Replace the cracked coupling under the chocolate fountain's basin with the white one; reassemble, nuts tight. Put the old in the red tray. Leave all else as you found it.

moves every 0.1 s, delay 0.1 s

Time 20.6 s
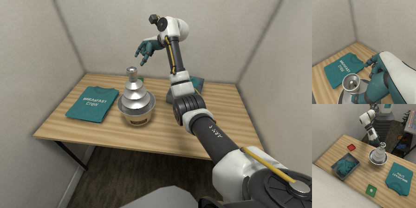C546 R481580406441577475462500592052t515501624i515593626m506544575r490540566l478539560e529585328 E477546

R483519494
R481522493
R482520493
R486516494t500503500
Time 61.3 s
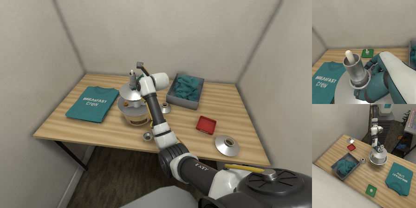C546 R473613402428567515521500598033t515514624i515578625m506545563r490543556l478541551e517617299 E477546

R499439499
R501440499500501500500
R505442499500502500500
R512449500500506500500
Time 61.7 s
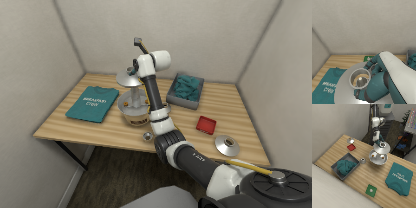C546 R473589402428567516521500598033t515514624i515578625m506545563r490543556l478541551e513607308 E477546

R522458502500511500500
R531467503501516501500
R536470504501519501500
R538473504500520500500
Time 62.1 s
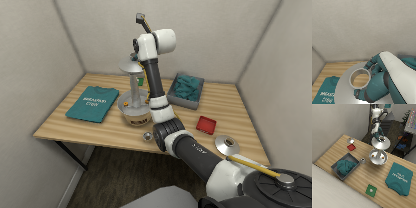C546 R481572404430567526535500594033t515514624i515578625m506545563r490543556l478541551e513600314 E477546

R539473504500520500500
R539478503500520500500
R539484501501520500500
R540498497501519500500
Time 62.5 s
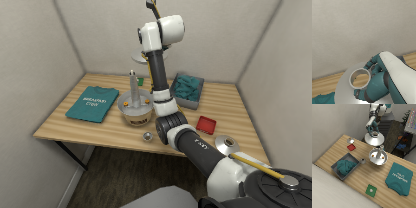C546 R499562407441566546562500578033t515514624i515578625m506545563r490543556l478541551e516596319 E477546

R541513492500518500500
R542525488500517500500
R543531485500517500500
R543534484500516500500
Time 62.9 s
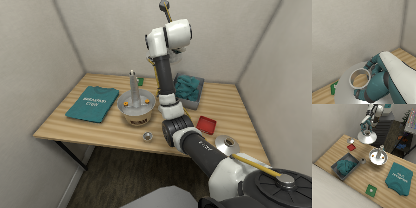C546 R517568405454566560580500560033t515514624i515578625m506545563r490543556l478541551e525605315 E477546

R542534484500516500500
R542534485500516500500
R542534485500516500500
R543534485500517500500
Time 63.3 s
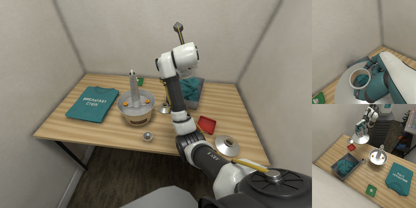C546 R535583400469566569591501541033t515514624i515578625m506545563r490543556l478541551e538616306 E477546

R542534485500516500500
R542534487500515500500
R543534488500513500500
R544534489500511500500
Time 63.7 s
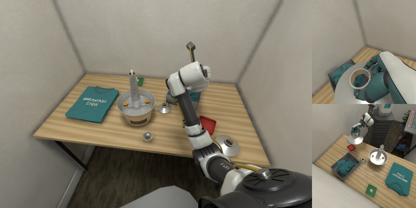C546 R553598395484565574598501521033t515514624i515578625m506545563r490543556l478541551e555621297 E477546

R544534490500509500500
R544534491500509500500
R543534491500508500500
R543534491500508500500
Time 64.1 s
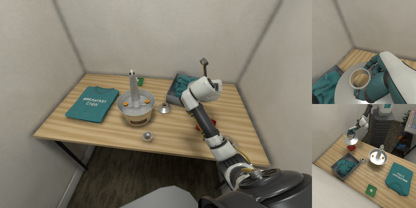C546 R569611393492565575600501509033t515514624i515578625m506545563r490543556l478541551e571620289 E477546

R544535491500508500500
R544534492500508500500t501523496
R544534492500508500500
R543534492500509500500
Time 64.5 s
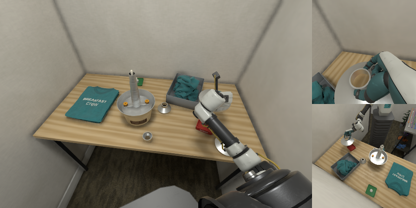C546 R590628389501565576600501497033t515514624i515578625m506545563r490543556l478541551e590613279 E477546

R543535492500509500500
R543535492500508500500
R544534492500508500500
R544534492500508500500
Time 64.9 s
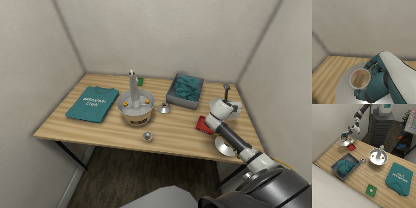C546 R606641387509565576599502487033t514514624i515578625m506545563r490543556l478541551e594611276 E477546

R543534493500508500500
R540534493500508500500
R535534494500507500500
R526533495500505499500
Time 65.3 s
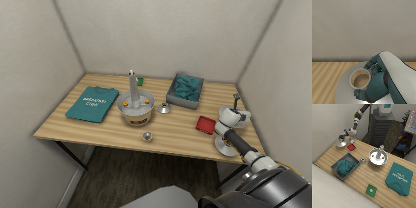C546 R624655384517565574597502476033t514514624i515578625m506545563r490543556l478541551e593611276 E477546

R515532496500503499500
R506528498
R500522499
R498515499500500500500
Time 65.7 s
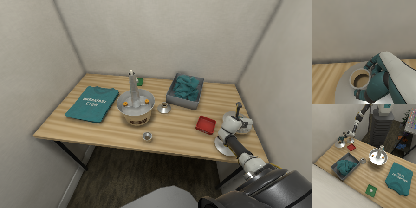C546 R633670383521565573596501471033t514514624i515578625m506545563r490543556l478541551e585616280 E477546

R498509499
R499504500t501512499i501489499
Rt501500500i500499500
R499499499t500498500i500502500
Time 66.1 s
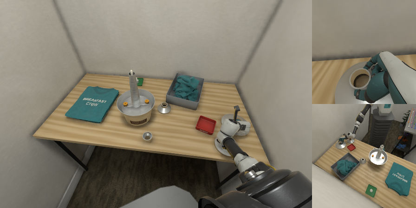C546 R632674383521565573596501471033t515513624i515578625m506545563r490543556l478541551e583617282 E477546

Rt500496500i500504500
Rt500492500i500509500m500499503r500499502l500499501
Rt500492500i500509500m500499507r500496504l500499503
Rt500496500i500506500m500498507r500499505l501498506
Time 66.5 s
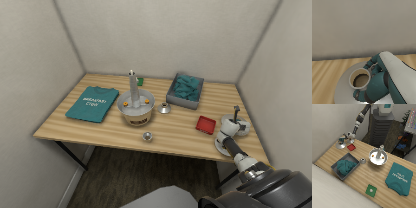C546 R632675383521565573596502471040t515509625i515583625m506545563r490543556l478541551e583617282 E477546

Ri500501500m500499507r500499503l500500504
Rm500500505r500501505l500500503
Rl500500502
hold
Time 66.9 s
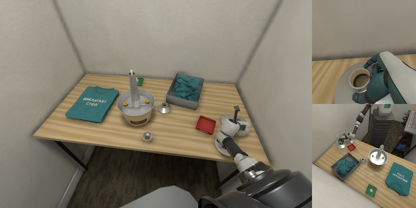C546 R632675383521565573596502471046t515505625i515588625m506543572r490541561l478540556e583617282 E477546

Rr500500502l501500502
Rm500500501
Rr500499501l500500502
Rr500499501
R499497500l500499501
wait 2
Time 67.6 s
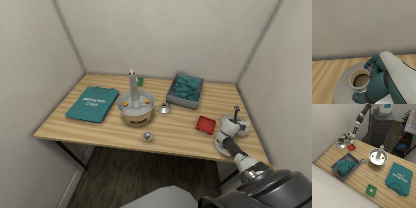C546 R632675383521565573596502471046t515505625i515588625m506543574r490540566l478539560e583617282 E477546

hold
R497494495
R496488489
R494481481
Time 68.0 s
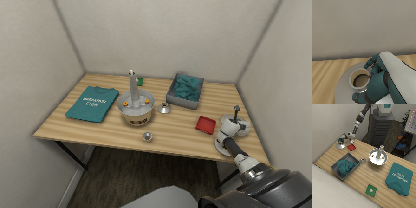C546 R632673381521565573596502471046t515505625i515588625m506543574r490540566l478539560e586617279 E477546

R491475477499499499500
R487473478498496497500
R484473484496493494500t500505500i500494500
R481477495494489492500t500511500i500488500
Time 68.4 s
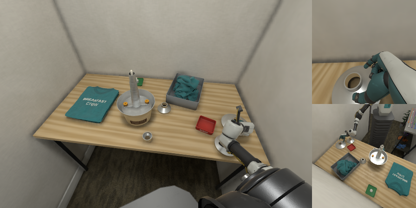C546 R627663373520566572597497476045t515506625i515587625m506543574r490540566l478539560e596611268 E477546

R478480505493487492500i500488500
R475485512493484494500t500510500i500495500
R473490514494483496500t500507500i500495500
R473495512496482497500t501502499i501494499m500500499
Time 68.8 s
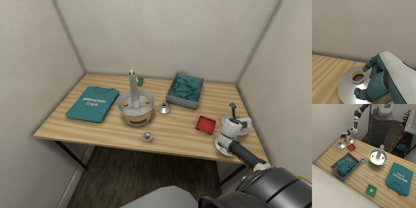C546 R618658376511571569599487497027t515518625i515576625m506543574r490540566l478539560e599609267 E477546

R474498507499483498500t500501500i500497500m500501500
R480500502500487499500t501505499i501494499m500500499
R486500500500491500500t501514498i501488498m500500497r500500497l501501498
R493500500t500503500i500497500m500500501r499500500l501500500
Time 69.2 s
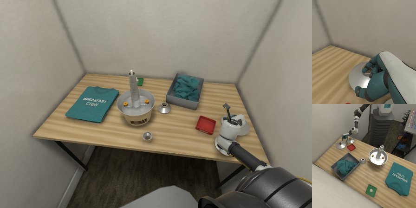C546 R609658378500572569598485516017t516524624i516568624m506543573r490540565l479539559e600608265 E477546

Rt499497501i499505501m500500501r500500501
Rm500500502l500500501
hold
hold
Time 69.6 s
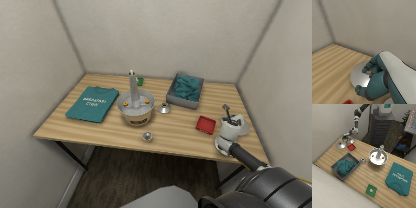C546 R609658378499572569597485517022t515521625i515573625m506543574r490540566l479539559e600608265 E477546

Rt500499500
hold
R499499501
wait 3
B502503503
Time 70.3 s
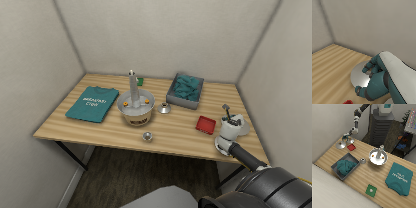C546 R609658379499572569597485517023t515520625i515573625m506543574r490540566l479539559e600609265 E477546

B509513512
B518526523
B525538533
B529544538
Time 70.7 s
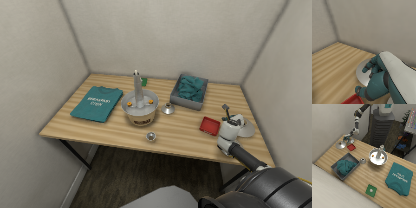C546 R607659379498572569598486517023t515520625i515573625m506543574r490540566l479539559e596609266 E477546

B529544538
B525538533
B518528525
B509514513
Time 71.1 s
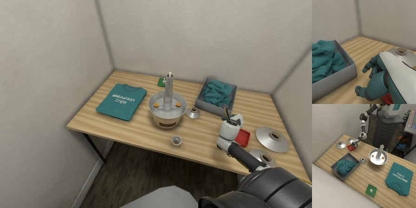C546 R610658378499572569597485517023t515520625i515573625m506543574r490540566l479539559e601608265 E477546

hold
hold
hold
hold
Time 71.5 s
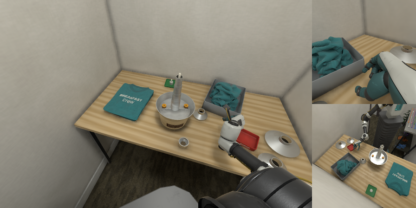C546 R609659379499572569598486517023t515520625i515573625m506543574r490540566l479539559e599608265 E477546

hold
hold
hold
hold
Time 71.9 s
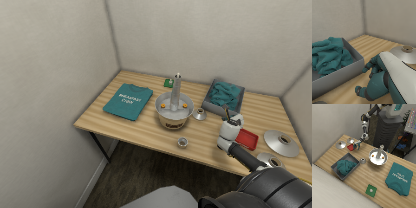C546 R609658378499572569597485517023t515520625i515573625m506543574r490540566l479539559e600609265 E477546

hold
hold
R495496500500498499500
R489493500499495497500
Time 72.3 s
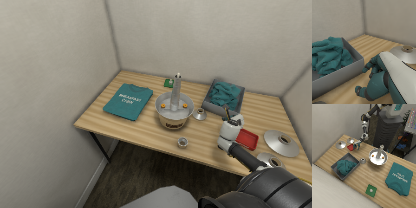C546 R609658379499572569597485517023t515520625i515573625m506543574r490540566l479539559e600608265 E477546

R482489500498491494500
R476485501497488492500
R472483501496486491500
R470481501496485491500
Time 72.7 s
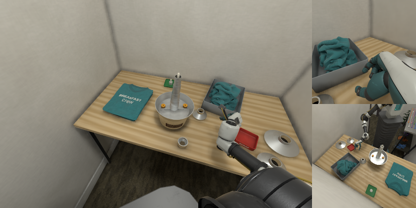C546 R601654379496574567593478530023t515520625i515573625m506543574r490540566l479539559e602607264 E477546

R468480503496484492500
R467478506495483492500
R466476511494483493500
R465475514493484494500
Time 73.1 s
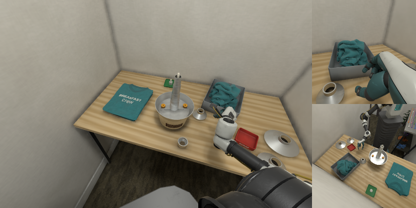C546 R590647380491579561582471549023t515520625i515573625m506543574r490540566l479539559e603605264 E477546

R464474517492483495500
R464473518492483496500
R465474518492483496500
R466476517492483495500
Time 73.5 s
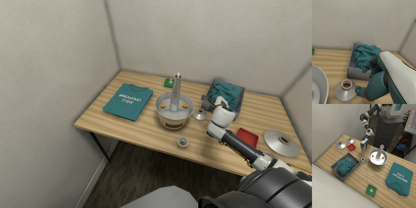C546 R576638385484585550566472569023t515520625i515573625m506543574r490540566l479539559e602605271 E477546

R468481515492483495500
R471488512493483496500
R476497510495482496500
R480503508496482496500
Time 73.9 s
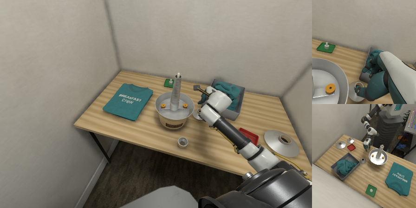C546 R564631391480591536546477585023t515520625i515573625m506543574r490540566l479539559e595609280 E477546

R482506507496482496500
R482507506496482496500
R482508506496481496500
R482507506496481495500
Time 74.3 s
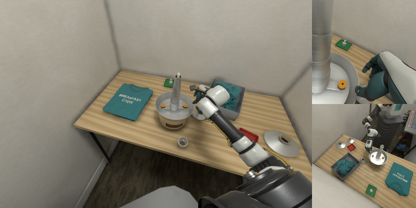C546 R555634394477594523519481596023t515520625i515573625m506543574r490540566l479539559e588612285 E477546

R482507506497483496500
R484506506497484496500
R487504504498488497500
R491502502499492498500
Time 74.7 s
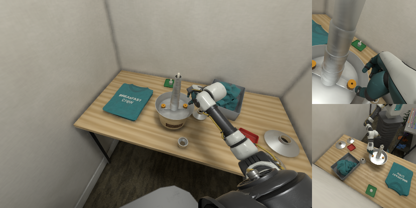C546 R549637396478597513494485599023t515520625i515573625m506543574r490540566l479539559e582613290 E477546

R495501500499496500500
hold
R500497499500500500500
hold
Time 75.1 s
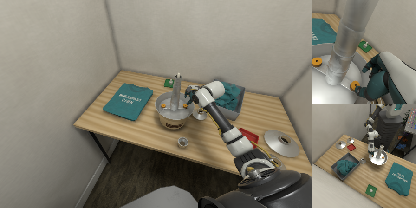C546 R547638396478597511489486598023t515520625i515573625m506543574r490540566l479539559e581613291 E477546

hold
hold
hold
R499499499
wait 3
R499514499
R498528499t500502500i500499500
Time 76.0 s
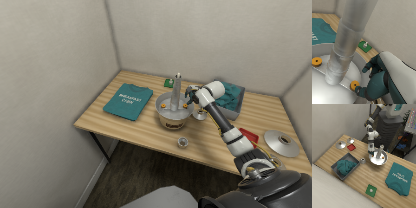C546 R547638396478597511489486598023t515520625i515573625m506543574r490540566l479539559e581613291 E477546

R499531498t501507499i501495499m500500499r500500499
R499523499t500506500i500495500m500500501r499500500
R499512499t500505500r499500500
R499504499t499499500i499497500m500500501r500500501
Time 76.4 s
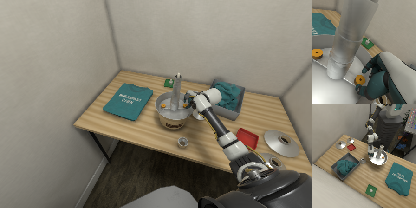C546 R547650396478597511489486598016t515525624i516569625m506543574r490540566l479539559e577617289 E477546

Rt500498500i500496500
Rt501506499i501495499m500500499r500500499
Rt501515497i501489497m500500497r500500497l500500497
Rt502522494i503482494l501500497
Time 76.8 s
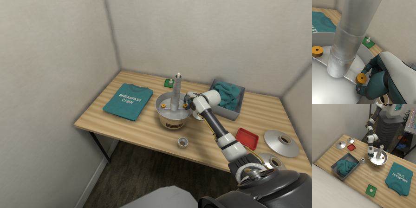C546 R547651396478597511489486598013t515526624i516565625m506543574r490540565l479539559e577617289 E477546

Rt502520494m500500497r500500497
R499498499500498499500t502520494i503482494m500500497r500500497l501501498
R499498500501484498500m500500497l501500498
R499498501501469496500m500500497r500500497l500500498
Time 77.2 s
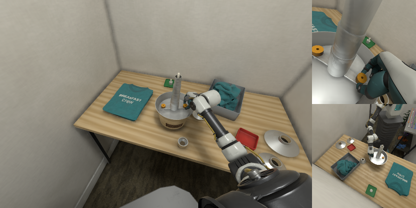C546 R547651396479597510486487598011t515528624i516565625m506543570r490540562l479540556e577617289 E477546

R499497501502460496500m500500497r500500497l500500498
R498497500503458496500
R498497500504458496500m500500497r500501497l500501498
R498497500504460496500t501514496i501486496
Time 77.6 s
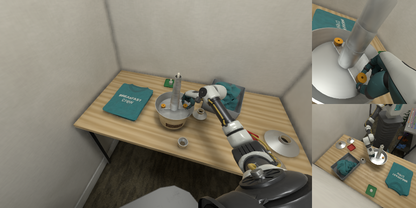C546 R547651396481598502437486577011t516528624i516565625m507543567r490540559l479540554e580610297 E477546

R498497499503471498500t500505499i500495499m500500501r500500501l501500500
Rt499499500i500501500l500499501
R500498498499510501500t499497500i501503500
R500499498497530502500t499497500i501504500
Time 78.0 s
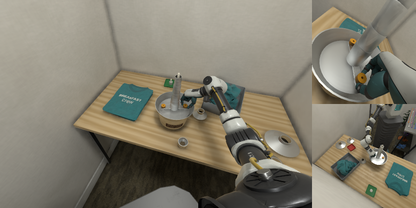C546 R547650396483599499416486553014t516526624i516566625m507543567r490540559l479540553e576605306 E477546

R501499497497541503500
R500498497497543504500t500498500i500501500m500500501l500500501
R499498498498542505500t500498500i499501500m500500504r500500502l501500502
R498498498499543505500m500500505r500499503
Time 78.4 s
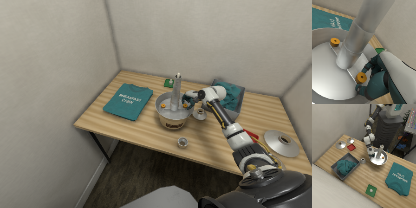C546 R547650396479598506463487592018t515523624i516570625m507543569r490540560l478540554e580613293 E477546

R498499498500544505500i499501500m500500505r500500502l500500502
R498499498500546506500r500500502l500500502
R499500497501547506500i500501500r500500502
R499500497502549506500t500505500i500497500m500500501r500501504l501500503
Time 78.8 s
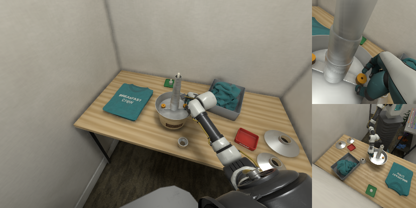C546 R547650396479596520525486596019t515523624i515571625m507543573r490540563l478539557e569623286 E477546

R498500497503552505500
R497500498503552504500
R496499499502537503500t500499500i500496500
R497499500501515501500t501499500
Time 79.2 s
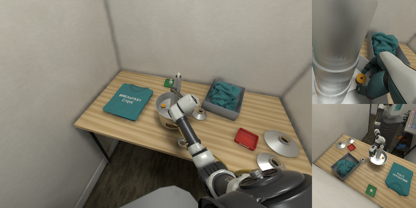C546 R547650396490593534579486560015t514525625i515567625m507543574r490541566l479539559e549627287 E477546

R501500501498485498500t501503500i500499500
R503500501496461496500t501511498i501493498m500500499r500500498l500500499
R503499500496450494500t501519495i502486495m500500497r500500497l500500497
R502498500497448494500t500522493i502483494
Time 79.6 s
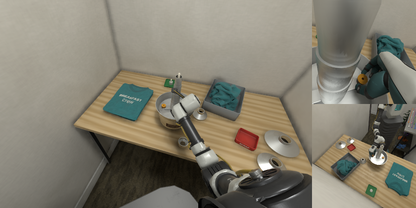C546 R547651396482595525549486586012t518526625i516564624m507543573r490541565l479540558e561626286 E477546

R501498501498451494500m500500497r500500497
R501497501500453494500m500500497r500500497l501501498
R501497501501454494500m500500497l501501498
R501497501501455495500m500500497r500500497l500501498
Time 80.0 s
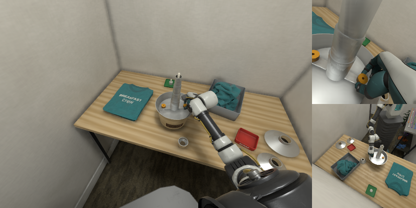C546 R547651396478597512493486599011t519528624i515564624m507543569r491540562l479540556e575620288 E477546

R501498501502457495500
R501498501503457495500t497519494m500500497r499500497l500500498
R501497501504457496500
R500497501504459497500t497514496i502487496r500500498l500500499
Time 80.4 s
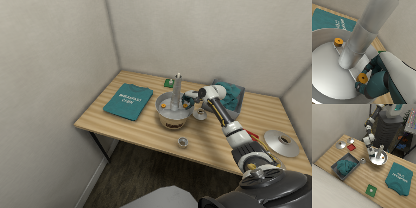C546 R547651396481598502438487577011t519528624i515565624m507543566r490540559l479541553e580611297 E477546

R500497501503470498500t499505499i501495499m500500501r500500501
Rt500499500i500501500m500500502l500500501
R501498500500510500500t500497500i500503500
R501498499498530502500t499497500r500500501
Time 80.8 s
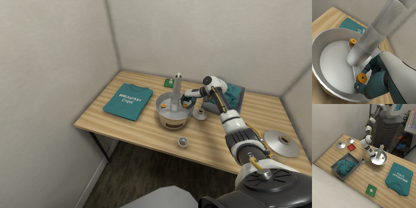C546 R547651396484599500419487558014t520526624i515567625m507543567r490540559l478541553e577606305 E477546

R500498497497540504500
R499497496497542505500
R498498497498542505500t498498500i500501500m500500503r500500502l500500502
R498499498498543505500t497498500i500502501m500500504
